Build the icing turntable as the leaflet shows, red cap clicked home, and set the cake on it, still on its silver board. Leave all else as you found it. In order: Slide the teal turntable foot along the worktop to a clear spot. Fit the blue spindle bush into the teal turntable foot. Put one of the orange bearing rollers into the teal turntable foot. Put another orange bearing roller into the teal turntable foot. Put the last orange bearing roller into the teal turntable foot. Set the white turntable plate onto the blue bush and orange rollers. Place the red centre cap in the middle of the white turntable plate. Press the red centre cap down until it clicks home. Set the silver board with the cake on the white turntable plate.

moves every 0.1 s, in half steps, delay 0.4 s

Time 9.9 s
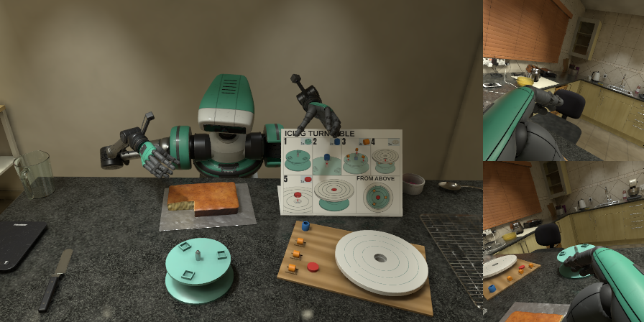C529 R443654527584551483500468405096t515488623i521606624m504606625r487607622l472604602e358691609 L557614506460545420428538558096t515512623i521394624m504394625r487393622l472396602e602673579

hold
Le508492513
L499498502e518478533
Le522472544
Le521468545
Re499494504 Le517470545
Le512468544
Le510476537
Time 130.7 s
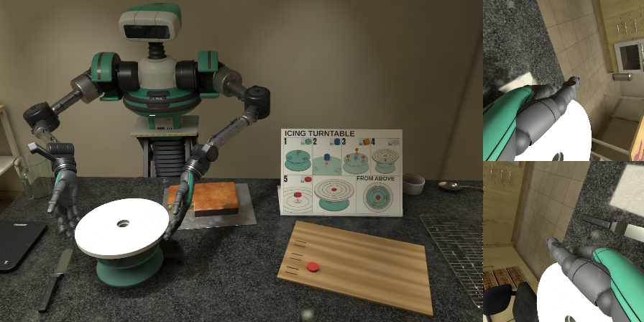C529 R394643453583504445460573444025t569587587i531622616m505634619r480627614l455607598e320627565 L445646453414505449461428558027t568413586i531375614m506366619r479373613l455394598e515613566

R502514501i501502498 L499514502
R502514501i501503497r500499500 L499516502
R500514503i501503497 L499516502r502503502l500500501
R500514503 L499516502
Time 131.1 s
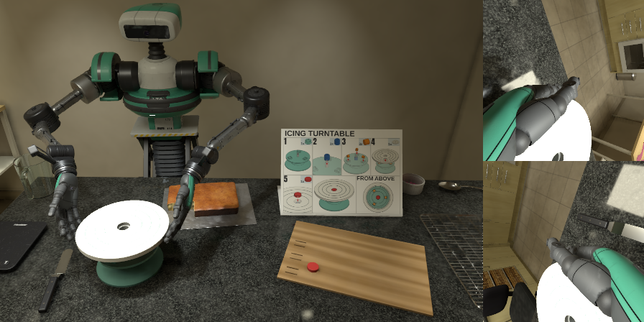C529 R394646452583505445459574446026t569587587i531623615m505634619r480627614l455607598e320628565 L445649453414506449462426556027t568413586i531375614m506366619r479373614l455393598e515613565

R499516502i500503497 L499514502l501501501
R500516503i500503497 L502514501
R502516501i500503497 L502516501
R500512500i501504496 L500514500r501502501l501501500e497500500
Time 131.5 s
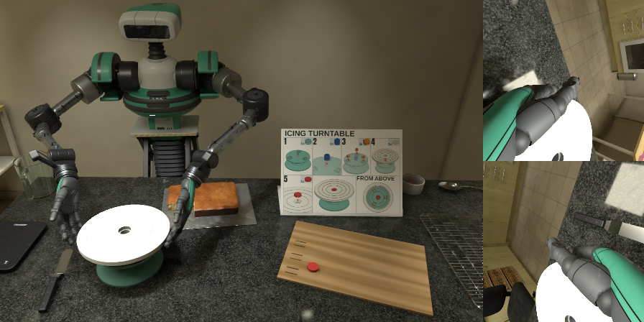C529 R394649452583506445459574446026t569587587i531623616m505634619r480626613l455607598e321629565 L445653453414506449461427556027t568413586i531375614m506366619r480374614l454392598e514615565

R500510500 L499510502
R499506502i500503497 L499504502
hold
R500500503i500504497 Lr500501501
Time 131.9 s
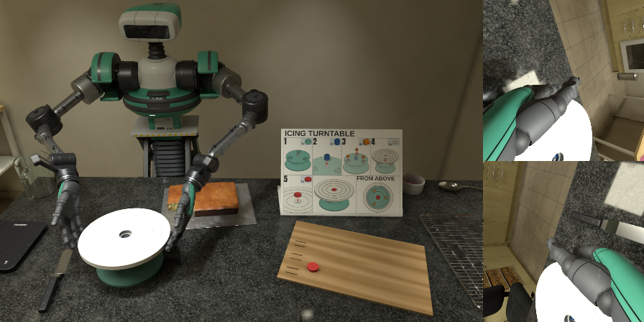C529 R394653452583506445460574446025t569587587i531622616m505634619r479626613l455607598e321631565 L446657453414506449461427556027t568413586i531375614m506366619r480374614l455393598e513617565

hold
L500500500r499501501
Ri501503497r500501500l500499501 Ll499499500
Ri501504497 Lr499501500
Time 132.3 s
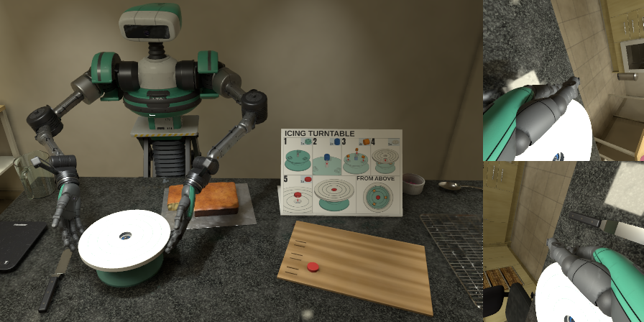C529 R394654452583506445459574446026t569587587i531623615m505634619r479626613l456606598e321631565 L445657453414506449461427556027t568413586i531375614m506366619r481374614l456394598e513617565

R494498501i501503497 L504500501
R489498502i500504497 L512498501
R479496502i500502498 L523496499r500499500
R472494501i500503497 L530490500
R469478502i501503497l500501499e480480507 L533472499r500499499
R472458501e478472506 L529450501
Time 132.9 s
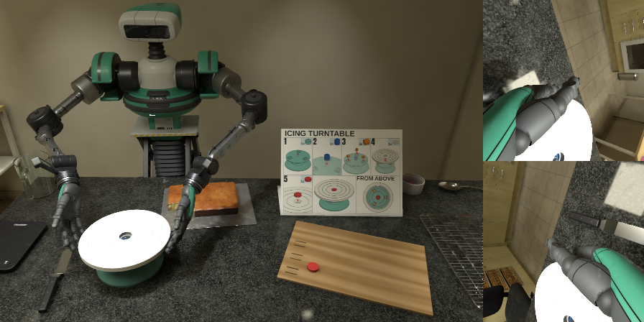C529 R394654452583506445459574446026t569587587i531623615m505634619r479627613l456606599e321631566 L446657453414506449462427556027t568413586i531375614m506366619r480375614l455393598e513617565

R478440503499500504500i501503497 L522430504498500496500
R485436507500500510500i500504496 L520424510497502488500e523456512
R493444512500498520500 L523424517492504477500
R497464518502498531500i500503497 L525430526491504466500i501497497
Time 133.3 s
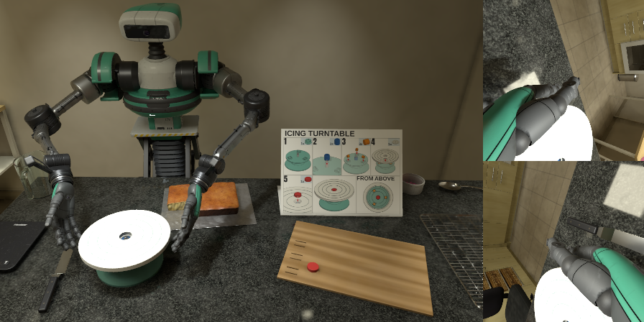C529 R388651453583506445459574446026t569587587i531623616m505634619r479627613l456606599e317627567 L452654453415506448461427556027t568413586i531375614m506366619r480374614l455393598e517614567

R501484523502498541500 L526438532489504457500
R504490525500500547500i501504497 L527438535487506453500
R504494528502500548500 L525440536486508452500i500497497
R507496528502498548500 L525440536486508452500
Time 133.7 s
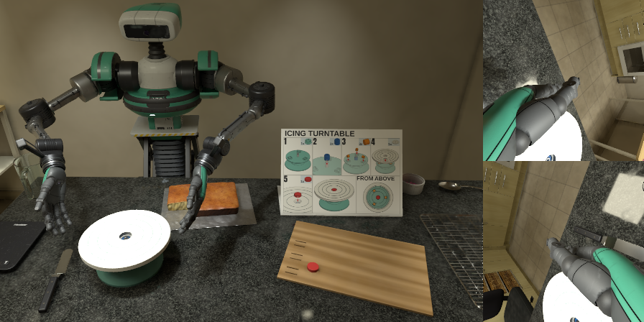C529 R385640454583514445453570446026t569587587i531623615m505634619r479627613l456607598e315622567 L456639455415514449454433559027t568413586i531375614m506366619r480374613l455393598e522606571

R507498528502498548500e509474484 L523440537486506452500i500497497e518460526
R508496526500498550500i500502498 L523442537486506452500e517458527
R505496526502498548500i500503497 L523442537487506450500e515466526
R507496528502498548500i500502498 L524440535487506450500e512468524
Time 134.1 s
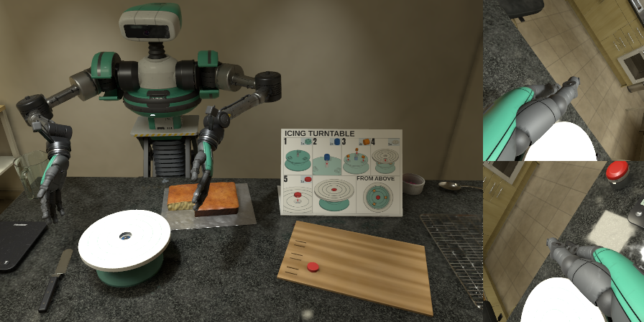C529 R386639460574540446433552447026t569587587i531624615m505634619r479627613l456607598e315618565 L462628462421536450439456566027t568413586i531375614m506366619r480374613l455393598e527598576

R510500527502498548500i501504497 L523442537486506452500
R509496524501500546500i501503497 L523442537486506452500
R507498520503500537500i501504497 L523446537487506453500
R504500515501500526500i500502498 L522446534489506454500
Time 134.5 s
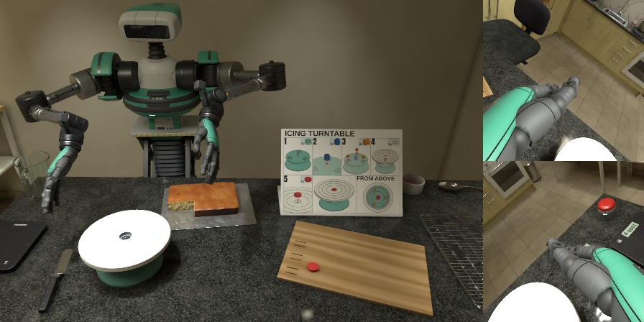C529 R386640466554566447419523446026t569587587i531623615m505634619r479627613l456607598e318613562 L468615471437559449431489572027t568413586i531375614m506366619r480374613l455393598e530590581

R500500507500500513500i500503497 L517458527490506463500
Ri500503498 L509470519493504475500
Ri500504497 L504486511497502488500
hold
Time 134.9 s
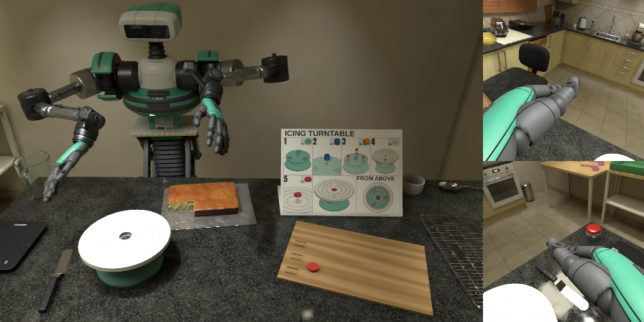C529 R387640470536577448416503446026t569587587i531623615m505634619r479627613l456607598e322610558 L472606477454570445434515574027t568413586i531375614m506366619r480374613l455393598e533586587

hold
Ri501503497 L500500500500500500500
Ri501502497
Rt501499500i500503497
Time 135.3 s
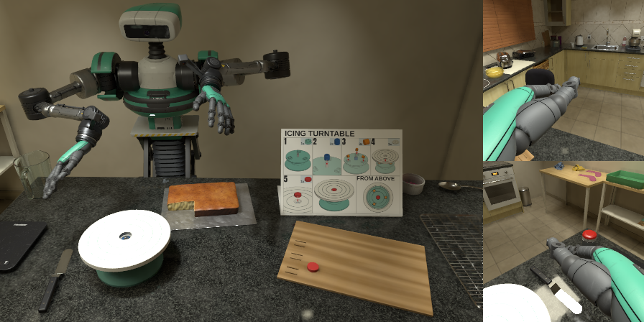C529 R387640470533579448416500446026t569587587i531623615m505634619r479627613l456607598e323610558 L475601480465574443440529575027t568413586i531375614m506366619r480374613l455393598e534585588

Rt505484510i496500500m499485507r501495503
Rt498452529i490493504m499443505r504465509l503486506
Rt470423537i490486507m500419480r509425490l514452502
Rt447425526i491487506m501434455r509423456l521437478
Rt454447509m499468455r505455445l518452459
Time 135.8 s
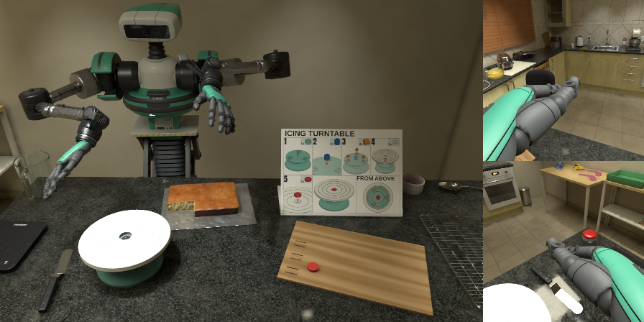C529 R387640470534578448416500446027t570584589i530622616m505630621r480626614l456607598e323610558 L475601480465574443440529575027t568413586i531375614m506366619r480374613l455393598e534585588

Rt473474498i496498500m500491474l512481464
Rt489487497i497499500m501498490l504499482
Rt493494498i498500500m501500496l500500493
Rt496497499l501500498
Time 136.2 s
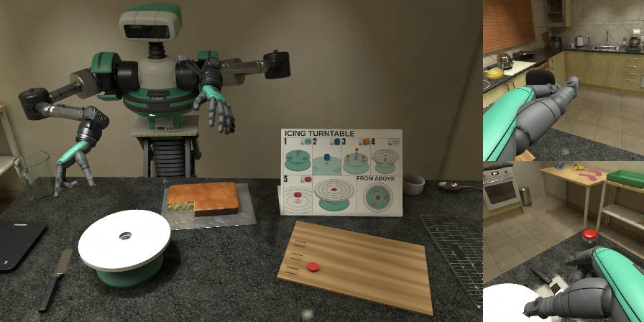C529 R387640470534578448416500446060t527500626i518606624m505546585r490540579l475541580e323610558 L475601480465574443440529575027t568413586i531375614m506366619r480374613l455393598e534585588

Rm500500499l501500498
B500501501
B502507504
B504516508
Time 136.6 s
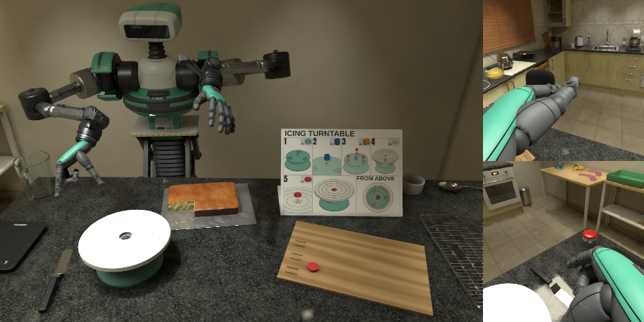C529 R387640470534578448416500446072t515488623i515606624m506544575r490540567l478539561e323610558 L475601480465574443440529575027t568413586i531375614m506366619r480374613l455393598e534585588

B506526513
R514500498500498503500 B507536519
B509545524
B511553528
L507500500 B512559530
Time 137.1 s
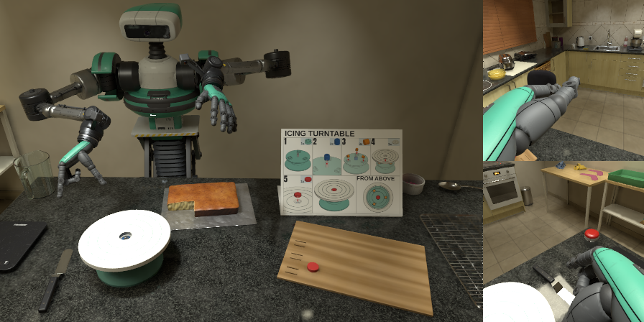C529 R392640469535578448417501445072t515488623i515606624m506544574r490540566l479539560e330610555 L479600481466574442439529574027t568413586i531375614m506366619r480374613l455393598e540585590

L503500500 B513564533
B513567536
R502498501 B514570538
B514571538
